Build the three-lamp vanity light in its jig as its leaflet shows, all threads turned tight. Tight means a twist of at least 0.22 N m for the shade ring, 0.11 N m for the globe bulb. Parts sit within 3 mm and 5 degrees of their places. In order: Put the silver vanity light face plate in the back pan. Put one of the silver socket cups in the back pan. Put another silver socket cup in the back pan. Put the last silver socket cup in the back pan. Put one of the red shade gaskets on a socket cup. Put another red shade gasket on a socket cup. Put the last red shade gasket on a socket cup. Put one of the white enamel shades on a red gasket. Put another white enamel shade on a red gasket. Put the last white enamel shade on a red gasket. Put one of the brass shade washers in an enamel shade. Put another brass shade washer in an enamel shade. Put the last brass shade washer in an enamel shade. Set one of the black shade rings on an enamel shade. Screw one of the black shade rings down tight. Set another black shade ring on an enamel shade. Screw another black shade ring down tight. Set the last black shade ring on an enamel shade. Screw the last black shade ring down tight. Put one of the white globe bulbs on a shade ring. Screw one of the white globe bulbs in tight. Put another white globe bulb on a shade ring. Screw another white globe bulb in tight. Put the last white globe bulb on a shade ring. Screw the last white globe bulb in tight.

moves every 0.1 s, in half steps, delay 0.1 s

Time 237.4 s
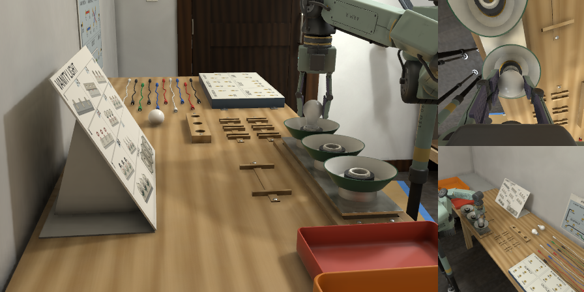C519 R556574539500600500404500527045e606533466

R503502500500622500500e506496500
R503502500500620500500e507492501
R501502499500622500500e500502500
R501502499499620499500e497502500
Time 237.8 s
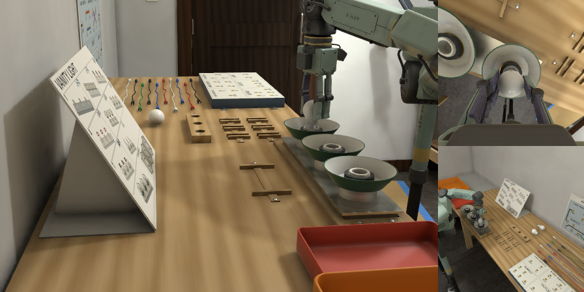C519 R556574539500600500461500592045e606533466

R503502500499618499500e500500500
R503502500499616499500e489518497
R501502499499602499500
R501500499500562500500
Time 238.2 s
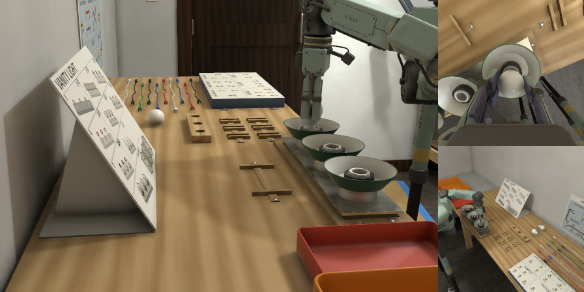C519 R556574539500600500544500590045e605535466

hold
hold
hold
R501500499500450500512
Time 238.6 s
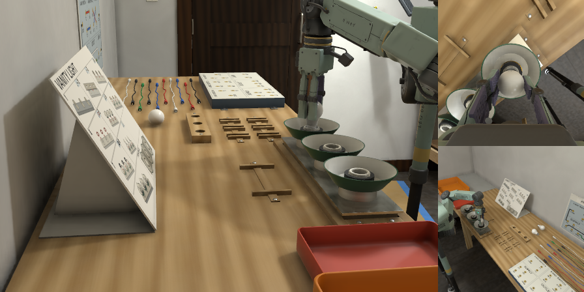C519 R556574539500600500560500580045e602540466

R501500499500400500500e540436508
R503500500500378500500
R500500500500380500500
R499500501500380500500e529450513
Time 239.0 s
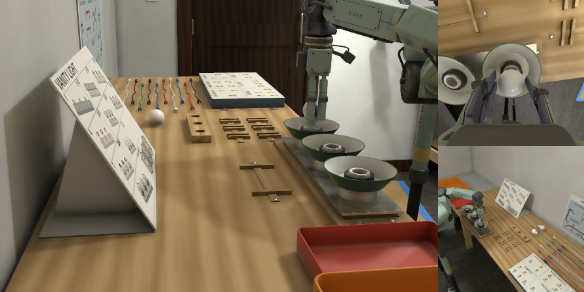C519 R557574539500600500494500600057e609529467

R499500501501380501500e513480507
R500500500501378501500e509490503
R500500500501376501500e506494503
R500500500500380500500e500500500
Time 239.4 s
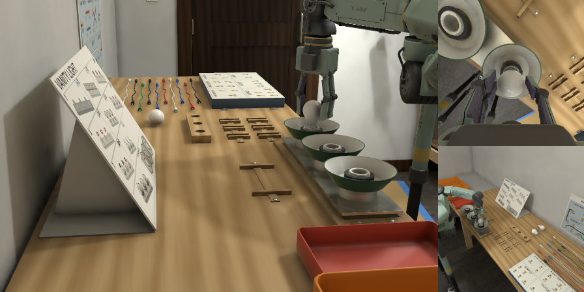C519 R556574539500600500419500558057e613522469

R500500500500380500500e496506499
R499500499500378500500e496508496
R500500500500376500500e496508496
R500500500500380500500e504494501
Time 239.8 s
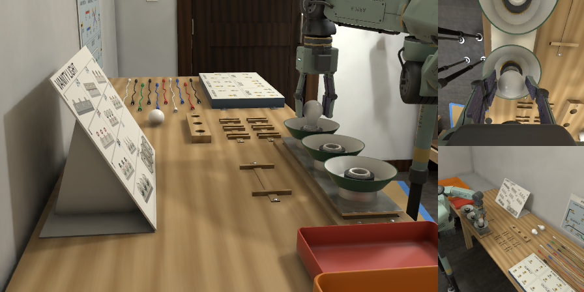C519 R556574539500600500404500472057e612523469

R500500500499380501500e506490503
R500500500499376501500e503498500
R500500500501378501500e499506499
R500500500501378501500e497508497
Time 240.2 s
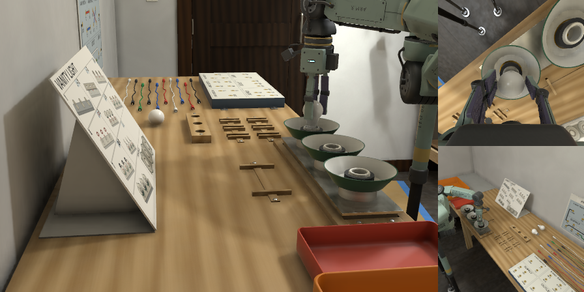C519 R556574539500600499462499408057e613522469

R500500500500380500500e497504497
R500500500500380500500e503494503
R500500500500378500500e506492503
R500500500500378500500e500498500
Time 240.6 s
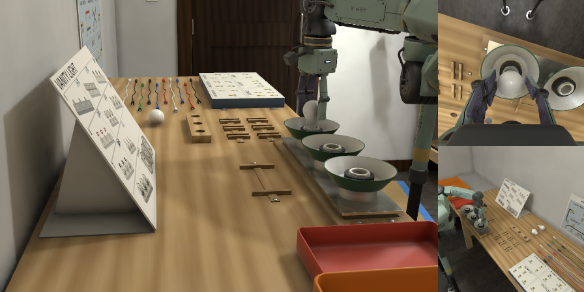C519 R556574539500600499548500412057e613522469

R500500500501378501500e497506497
R500500500501380501500e497508497
R500500500500394500485e503494503
R500500500500478500500
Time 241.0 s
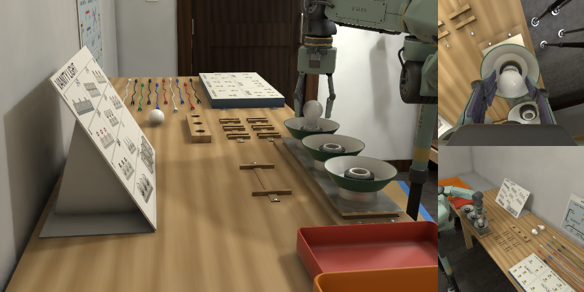C519 R556574539499600500598501481057e613523469

R500500500500566500500e471548487
R500500500500614500500
R501502501499622499500e469546489
R501502501499624499500e484522496
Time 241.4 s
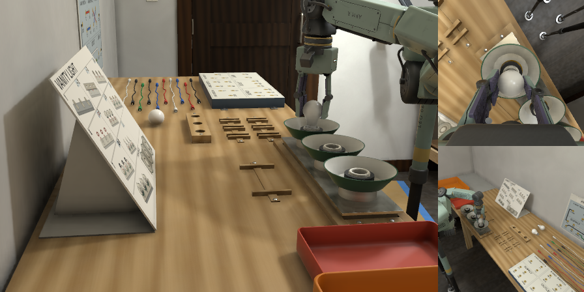C519 R556574539499600500580501440046e608530467

R503502500499624499495e494508500
R503502500499620499500e496506499
R503502500499620499500e499502499
R503502500499620499500e503492503
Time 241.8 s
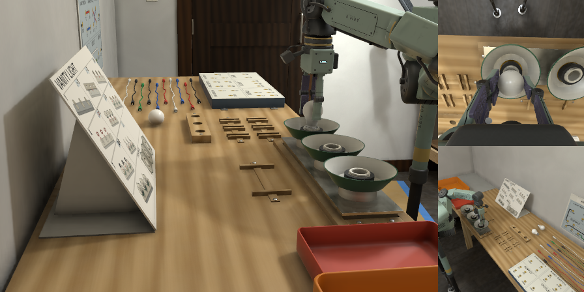C519 R556574539499600500502500400045e606534466

R503502500499622499500e506488503
R503502500499622499500e497500500
R503502500497624500500e497502500
R503502500497622500500e501496501
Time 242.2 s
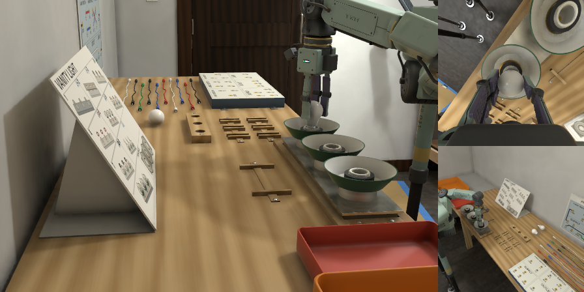C519 R556574539500600500423500436045e606534466

R501502499499620499500e503496500
R501502499499622499500e503494500
R501502499500622500500e499506499
R501502499499624499500e499504499
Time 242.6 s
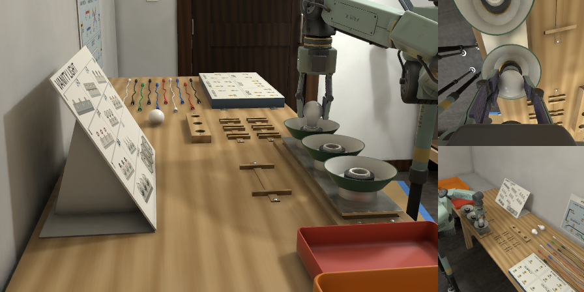C519 R556575539500600500402500519045e606533466

R501502499499624499500e501496501
R501502499499622499500e504496498
R501502499499622499500e500498500
R501502499499624499500e496504499
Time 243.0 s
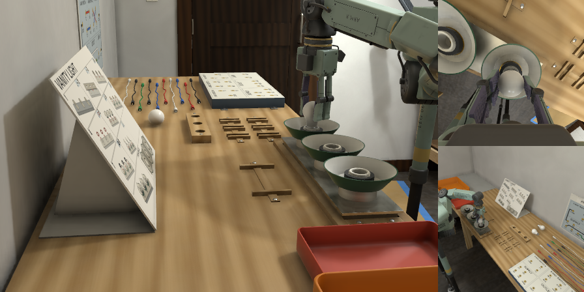C519 R556575539499600500455500589045e606534466

R501502499499620499500e499502499
R501502499499622499500e487518499
R501502499497616500500
R501502499497570500500
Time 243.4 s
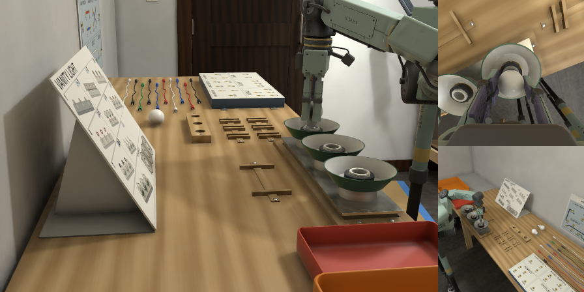C519 R556575539500600500541500591045e605536466

R500502500500528500500
hold
hold
R501500499500450500512e524466501
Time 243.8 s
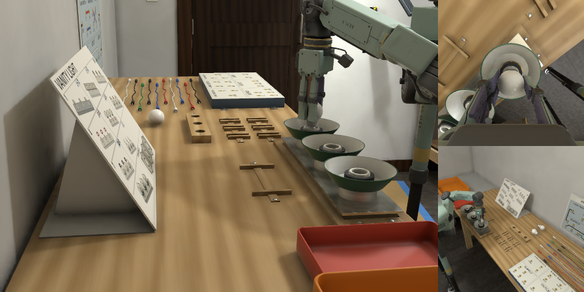C519 R556575539500600500560500580045e601541465

R501500499499400501500
R500500500499376501500
R499500501500376500500e544426514
R500500500501378501500e536442515
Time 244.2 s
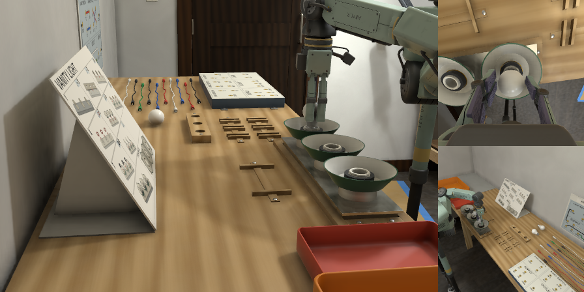C519 R556575539500600499495501600058e608531467

R500500500501378501500e520472508
R500500500501380501500e506496500
R500500500501378501500e501502499
R500500500501378501500e500502500
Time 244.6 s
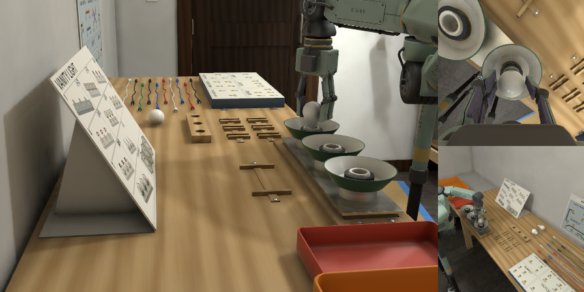C519 R556575539500600499419500558057e612523469

R500500500500378500500e499502499
R500500500500378500500e497502500
R500500500500378500500e499502499
R500500500501380501500e503498500
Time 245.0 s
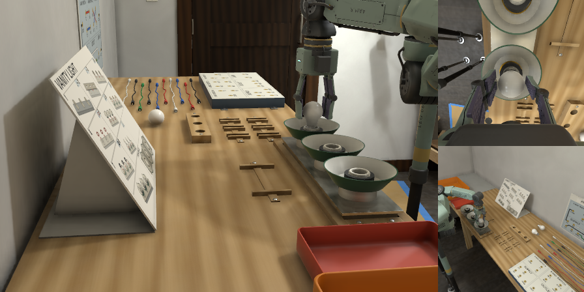C519 R556575539500600499404500472057e612523469

R500500500501380501500e504496501
R500500500500376500500e500500500
R500500500500378500500e496506499
R500500500500376500500e497506497
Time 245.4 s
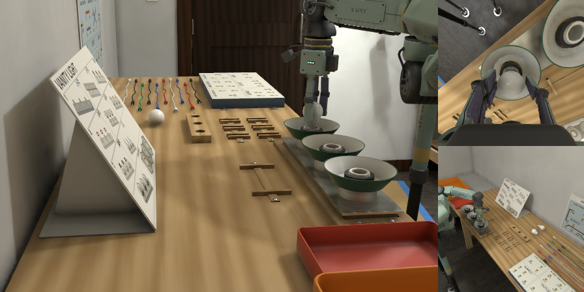C519 R556575539500600500461500408057e613523469

R500500500500380500500e504494501
R500500500500376500500e504492501
R500500500500380500500e499502499
R500500500501380501500e497508497
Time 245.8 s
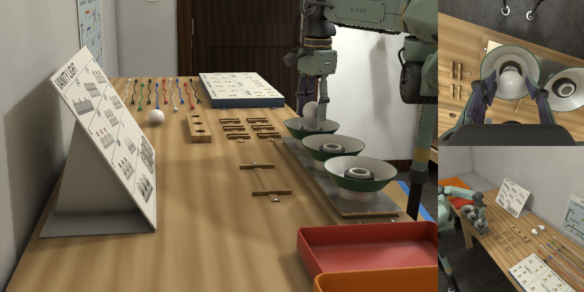C519 R556575539500600500548500413057e613522469

R500500500500378500500e497508497
R500500500500380500500e506488506
R500500500500396500485e503494503
R500500500499476501500e481530491
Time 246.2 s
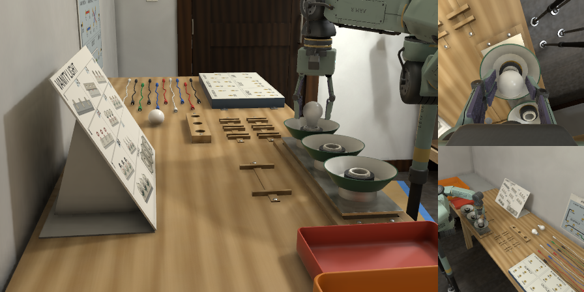C519 R556575539500600500598500481057e613522469

R500500500500568500500
R500502500500614500500
R503502500499620499494e476538494
R501502501499622499500e493506499
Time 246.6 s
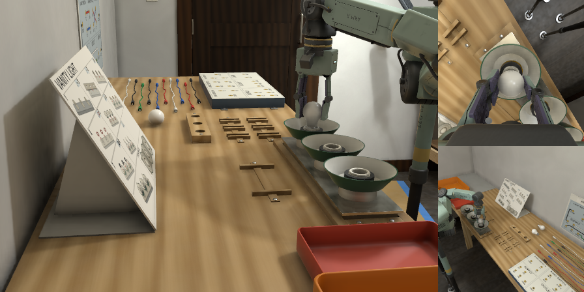C519 R556575539499600500580501440046e607532466

R503502500499626499500e500498500
R503502500499622499500e503496500
R503502500499624499500e497504500
R503502500499624499500e497502500
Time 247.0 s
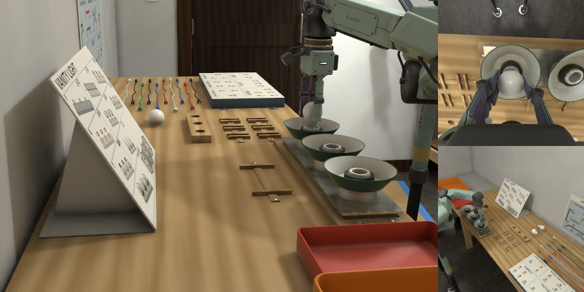C519 R556575539499600500502500400045e606533466

R503502500499622499500e501494501
R503502500497624500500e501494501
R501502499497624500500e499498501
R501502499497624500500e497502500
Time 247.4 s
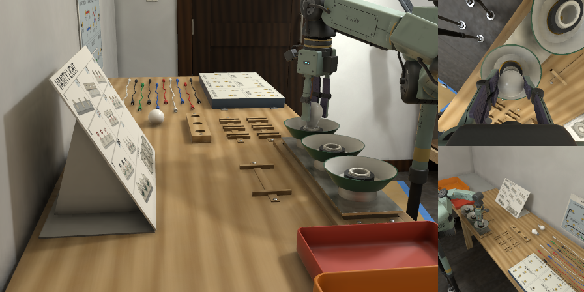C519 R556575539500600500423500436045e606534466

R501502499497622500500e501494501
R501502499497622500500e504490501
R501502499499624501500e499502501
R501502499500620500500e500504500
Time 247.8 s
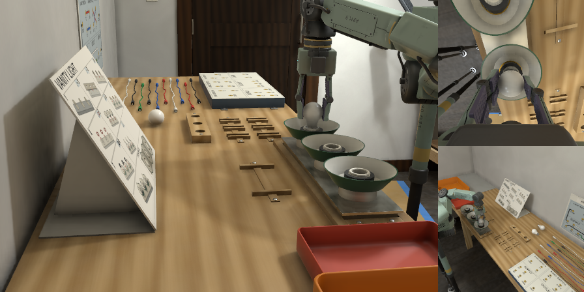C519 R556575539500600500402500520045e606533466

R501502499500624500500e503500500
R501502499500624500500e504496501
R501502499500622500500e504496501
R501502499499620499500e497502500
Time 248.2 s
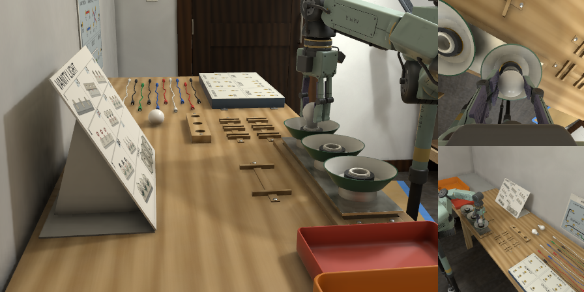C519 R556575539500600500455500589045e606534466

R501502499499622499500e496506499
R501502499499620499500e493510499
R501502499499614499500e493510499
R501502499500570500500
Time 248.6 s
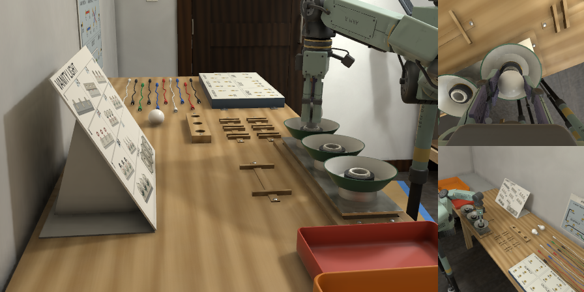C519 R556576539500600500541500591045e605535466

R501500499500528500500
hold
hold
R500500500499502499515
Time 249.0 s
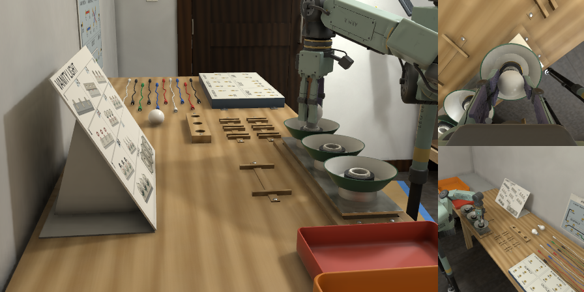C519 R556576539500600500559500581045e605537466

hold
hold
hold
hold
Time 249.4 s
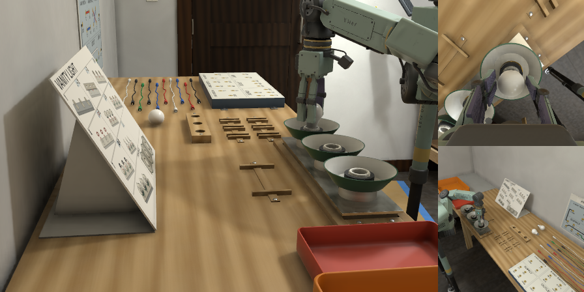C519 R556576539500600500560500580061e604537466

hold
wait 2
R500470500
R497440503501496501500
R472434518506478503500e490454516
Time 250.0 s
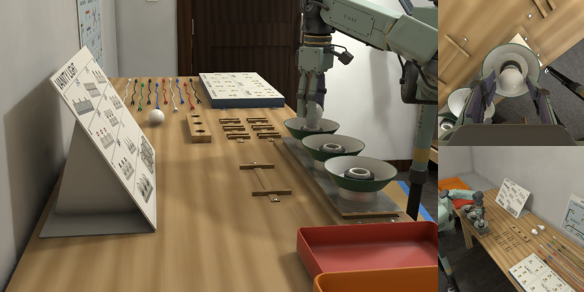C519 R556571539500600500559500580061e604536466

R444448533513456504500e479448525
R419476544517440502500e468456528
R408502550521430501500
R405518553523426499500e448496523
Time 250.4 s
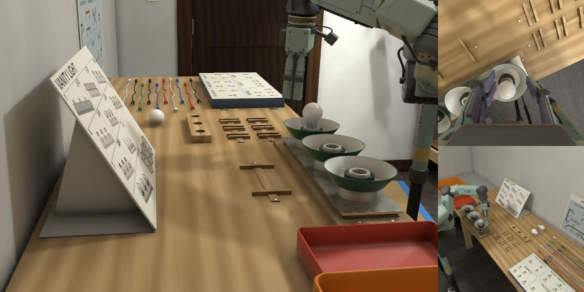C519 R543563546497600509529492595060e600526471

R405522553523428499500e438520519
R405524553525428497500
R404524555528428494500
R404522555527428492500
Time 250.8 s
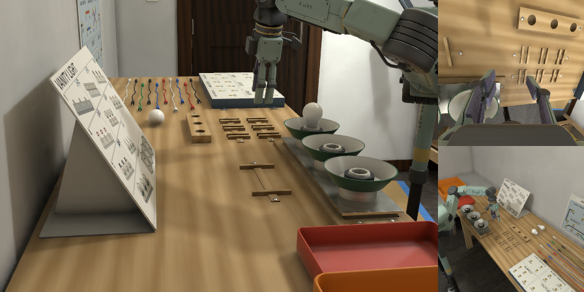C519 R523567558492597523476476594061e587527476

R404522555527428489500
R405524553529430487500
R404524555531430485500
R404524555532432481500
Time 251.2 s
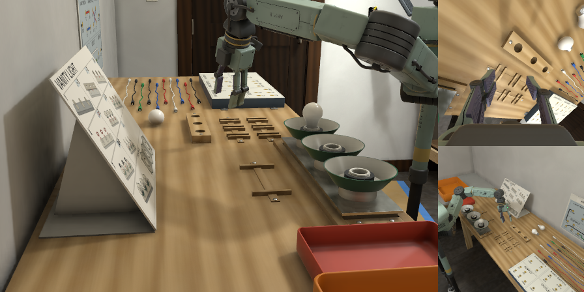C519 R503572569486592536431465563061e576528483

R405522553532434481500
R405522553532436478500
R407524552533436477500
R411524550533440474500
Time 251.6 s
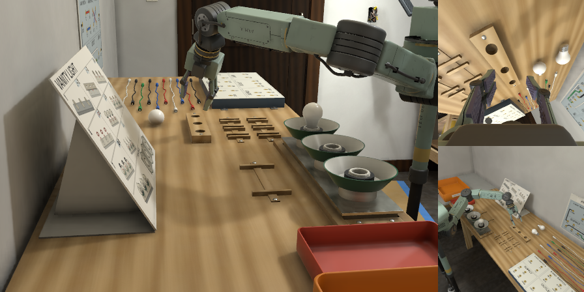C519 R483576581481585549406470515060e565532491

R416520547533446474500
R423520543531452477500
R437520537525460480500
R453522532517472485500
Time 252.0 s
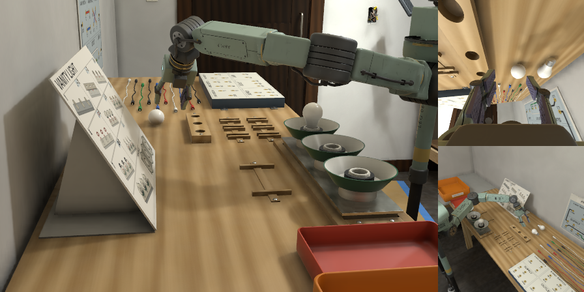C519 R466580590476577559404489474061e555538501

R467524529511482491500
R481522520506490497500
R489516514
R496510507
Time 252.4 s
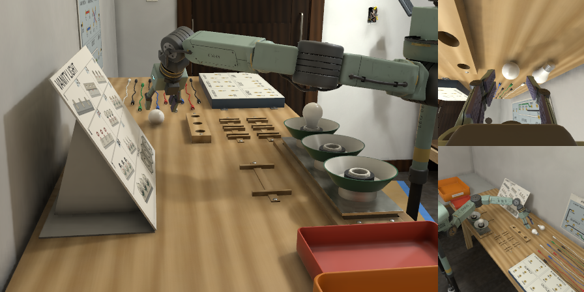C519 R459585596474575561407498463061e550542507

R497506506
hold
hold
hold
